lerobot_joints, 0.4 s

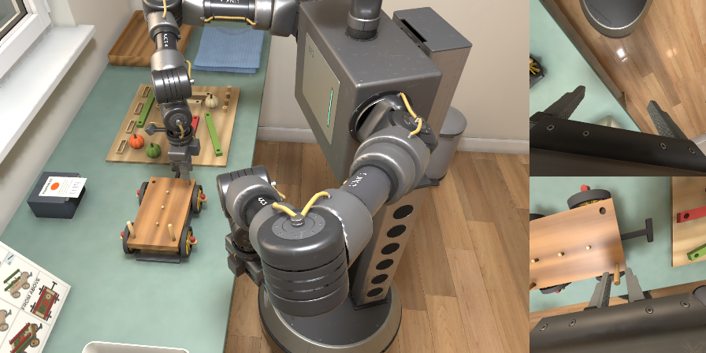R joints 99 13 -113 110 -67 1 24, 458 -106 897, 0 0 -100, -32 -95 1, 26. L joints 114 45 -126 140 -65 -3 -157, 364 298 940, 0 0 -100, -41 91 0, 110. Torso joints 741. Base. Camera 451 776 1761, -17 -67 -72, -97 24 0
{"right_j1.pos": 99.0, "right_j2.pos": 13.5, "right_j3.pos": -113.4, "right_j4.pos": 109.9, "right_j5.pos": -67.3, "right_j6.pos": 1.4, "right_j7.pos": 23.7, "right_grip.pos": 23, "left_j1.pos": 113.6, "left_j2.pos": 44.9, "left_j3.pos": -126.0, "left_j4.pos": 140.0, "left_j5.pos": -65.1, "left_j6.pos": -3.3, "left_j7.pos": -157.0, "left_grip.pos": 100, "t1.pos": 741.2, "forward.pos": 0.0, "left.pos": 0.0, "turn_left.pos": 0.0}

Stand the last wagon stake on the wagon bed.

{"right_j1.pos": 102.5, "right_j2.pos": 14.5, "right_j3.pos": -112.6, "right_j4.pos": 111.9, "right_j5.pos": -67.9, "right_j6.pos": 4.4, "right_j7.pos": 24.4, "right_grip.pos": 23, "left_j1.pos": 113.4, "left_j2.pos": 44.9, "left_j3.pos": -126.1, "left_j4.pos": 140.0, "left_j5.pos": -65.1, "left_j6.pos": -3.5, "left_j7.pos": -156.9, "left_grip.pos": 100, "t1.pos": 742.1, "forward.pos": 0.0, "left.pos": 0.0, "turn_left.pos": 0.0}
